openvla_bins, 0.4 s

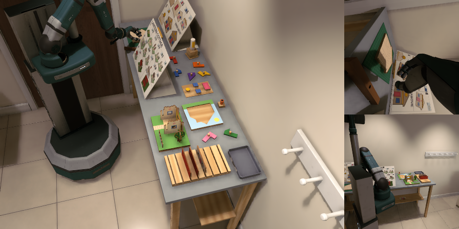R -228 -520 2036, 71 38 60, 11 -90 43, 18, tips 12 34 123, 21 67 125, 5 68 125. Base. Camera 2072, 1 -65 -76

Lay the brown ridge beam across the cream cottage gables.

122 136 128 118 121 134 67 130 122 129 128 128 128 128 127 128 128 128 128
